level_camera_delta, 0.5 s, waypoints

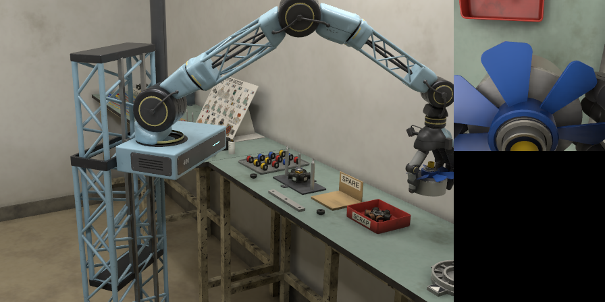R 609 610 1640, 1 100 0, 90 -1 44, 106, tips 0 -64 176, 30 44 178, 0 66 177, -30 45 178. Base. Camera 793, 0 30 96, 100 1 0

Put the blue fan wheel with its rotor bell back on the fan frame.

R393498657499491501485t500525499i500484498m500488501r500485498 B500500500
